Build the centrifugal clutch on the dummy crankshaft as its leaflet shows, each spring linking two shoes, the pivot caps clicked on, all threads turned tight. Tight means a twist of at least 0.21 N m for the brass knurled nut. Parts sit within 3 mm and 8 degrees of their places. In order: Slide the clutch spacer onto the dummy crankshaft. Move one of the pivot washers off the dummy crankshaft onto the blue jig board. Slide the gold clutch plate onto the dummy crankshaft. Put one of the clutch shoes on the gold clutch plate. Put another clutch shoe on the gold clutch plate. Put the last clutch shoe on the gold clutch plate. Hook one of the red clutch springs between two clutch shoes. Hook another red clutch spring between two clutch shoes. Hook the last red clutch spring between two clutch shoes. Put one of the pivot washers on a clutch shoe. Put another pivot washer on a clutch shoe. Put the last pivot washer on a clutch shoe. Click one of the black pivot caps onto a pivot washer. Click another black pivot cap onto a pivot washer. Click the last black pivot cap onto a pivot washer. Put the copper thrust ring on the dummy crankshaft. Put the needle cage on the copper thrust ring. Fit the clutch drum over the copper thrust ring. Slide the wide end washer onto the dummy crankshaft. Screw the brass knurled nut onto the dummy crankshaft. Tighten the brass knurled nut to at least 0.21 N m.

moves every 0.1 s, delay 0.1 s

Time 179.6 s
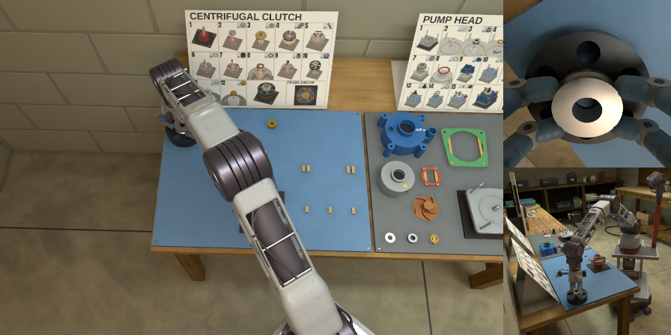C567 R449794410500600500589500454041t519472631i518528631m482526630r482474630e494696334

R513480486500497500500i500483493m500486494
R522478475500493500500t500513494i500481492m500484493r500516493
R529476468500489500500t500514493i500479490m500482491r500518491
R532478465500487500500t499515493i500478490m500481491
R533478464500486500500r500519491
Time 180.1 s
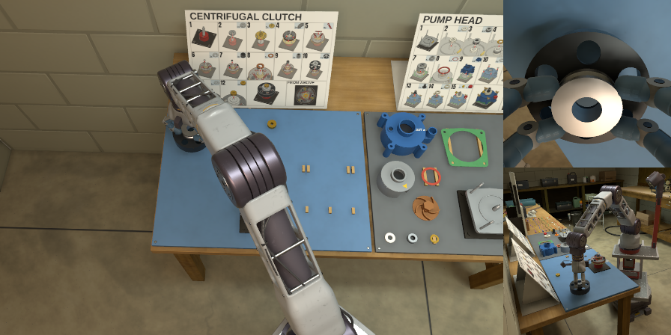C567 R460784398500600500594500466040t519472631i518528630m482526630r482474630e503678322

R532478464500485500500t499515492
R532478464499485500500
R532479464499485499500
R533479464500486499500
R533478464500486500500
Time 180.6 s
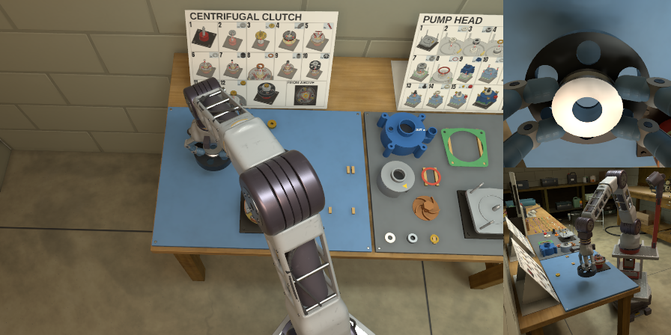C567 R477773378500600500600500493041t518472632i518528631m482526630r482474630e515662303

R533478465499485500500
R532479465499485499500
R532479464499485499500i500479490r500518492
R532478465500486500500
R531479467500489500500
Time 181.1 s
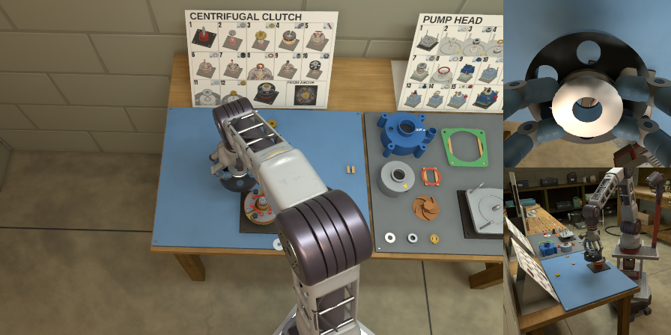C567 R495763359500600500598500521041t518472632i518528631m482526630r482474630e528651281

R528483469499492499500
R523493475499495499500
R516504482
R508518491
R503527497
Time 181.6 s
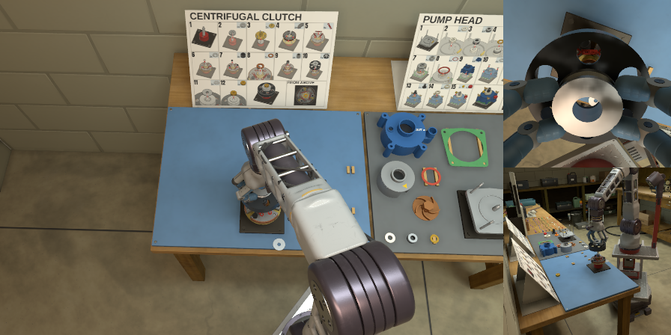C567 R507760345500600500595500531041t518472632i518529631m482526630r482475630e533649270

R500525500
R500517499
R500508499
R500502500
hold
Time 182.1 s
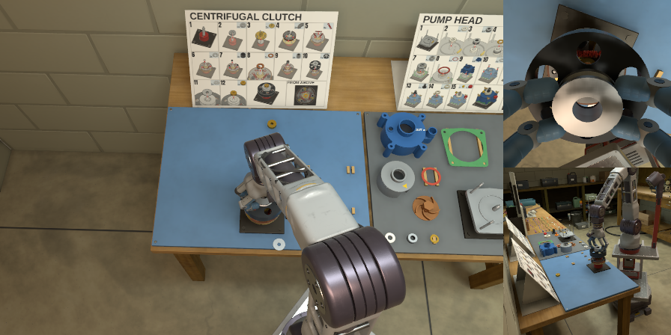C567 R507770345500600500595500531041t518472632i518529631m482526630r482475630e532650275

hold
R500501500500500501500
R500503501501500502500
R500505501
R500506500
R500506499
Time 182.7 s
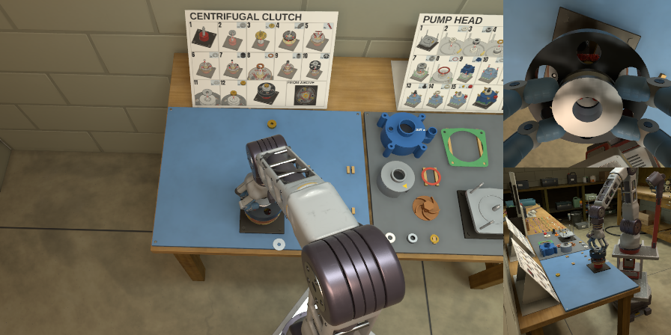C567 R507772345498600501595502531041t518472632i518529631m482526630r482475630e532650276

R500505500
hold
R500500500
hold
hold
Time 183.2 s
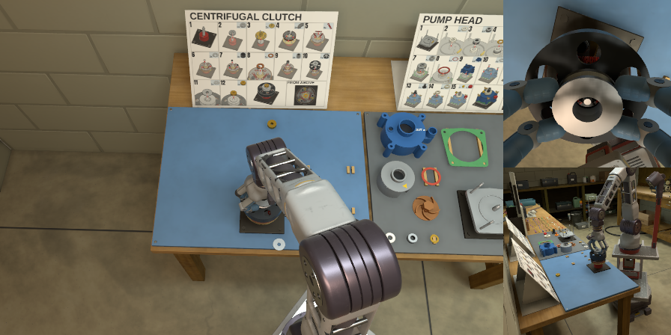C567 R507774345498600501595501531041t518472632i518529631m482526630r482475630e531650277

Ri499479490m499481491r499517492
R501500499
R501502499
R500503500
R500503500
R500503500
R500504500
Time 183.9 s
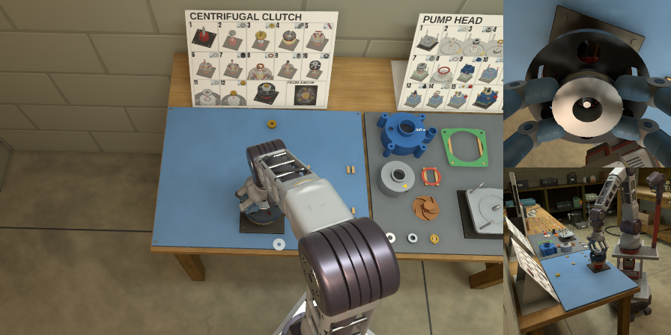C567 R507776345498600501595501531041t518472632i518529631m482526630r482475630e531650278

R500504500
R500503500
R500504500
R500504500t501516491i499479490m499482491r499517492
R500504500i499479490m499482491r499517492
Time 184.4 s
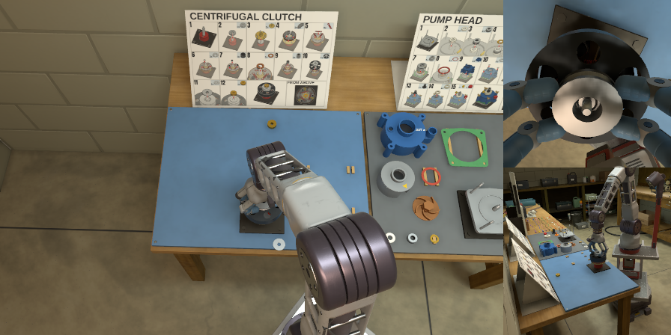C567 R507779345498600501595501531041t518472632i518529631m482526630r482475630e530651281

R500503500i499479490m499482491r499517492
R500503500i499478490m499482491r499517492
R500503500t499508497i499488496m499490497r499509497
R500502500t499500500i500499500m500499500r500501500
Rt500499500i500501500m500501500r500499500
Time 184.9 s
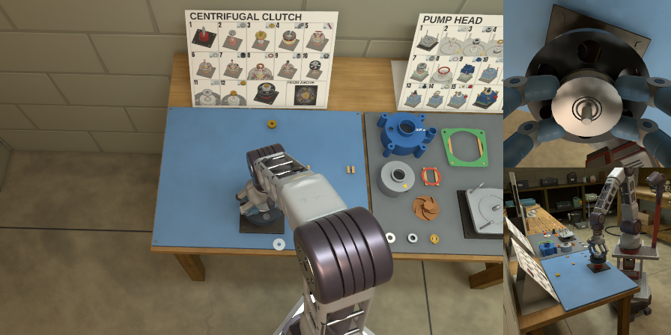C567 R507781345498600501595501531040t519472631i518528631m482526631r482475630e530651282

Rt500499500
Rt500499500i500501500m500501500r500499500
Rt500498500i500501500m500502500r500499500
Rt500495501i500505502m500505500r500495500
hold
Rt500498500i500503501r500496500
Ri500499499
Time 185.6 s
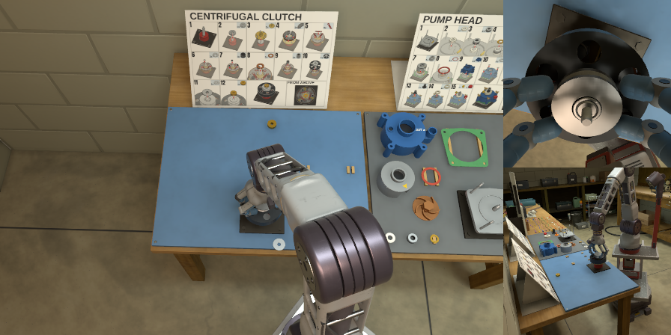C567 R507781345498600501595501531052t519466632i518534633m482531631r482469631e530651282

R500497500t499501500r500499501
R500492500t499501500m500501501
R500485500
R500479500
R500477500
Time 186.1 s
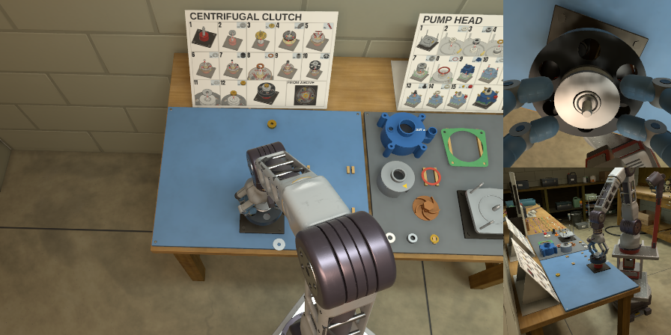C567 R507776345498600501595501531050t518467632i518533632m482533631r482468631e531650278

R500480500
R500487500
R500494500
hold
hold
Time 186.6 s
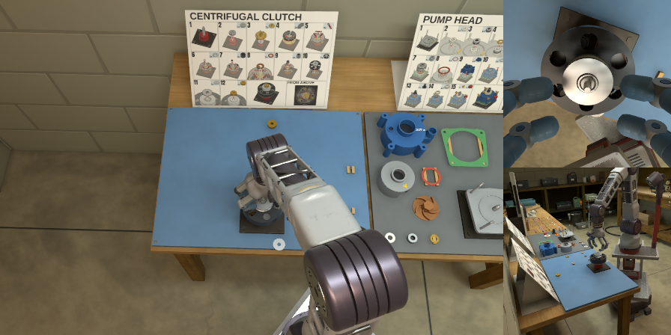C567 R507769345498600501595501531050t518467632i518533632m482533632r482468632e532649274

hold
B497498500
B488491500
B476480500
B465471499
B457467499
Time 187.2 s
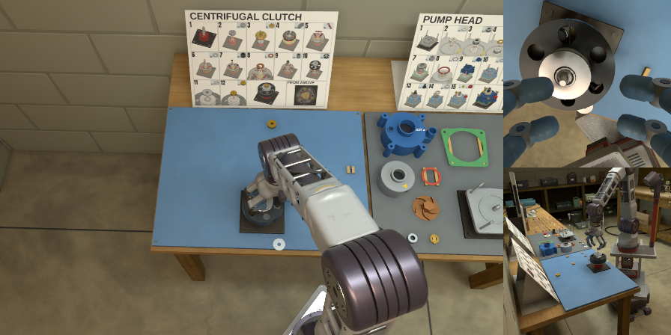C567 R519769345498600501595501531050t518467632i518533632m482533632r482468632e544650273

B456466500
B460468500
B467474500
R500500500 B477482500
B490492500
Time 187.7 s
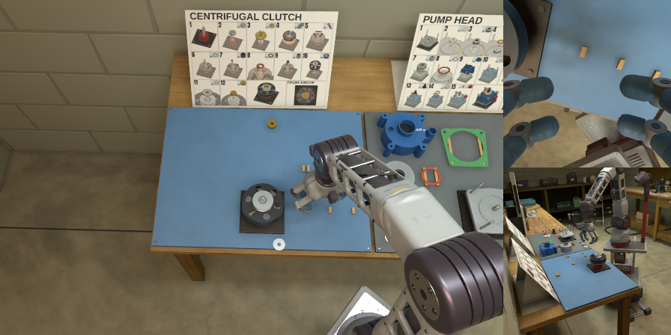C567 R544769344498600501595502531050t518467632i518533632m482533632r482468632e569649272

hold
hold
R496504496t500503499i500497499m500497499r500503499 B499499500
R491508491500499500500t500505499i500495499m500495499r500505499
R485514484500496500500t500504499
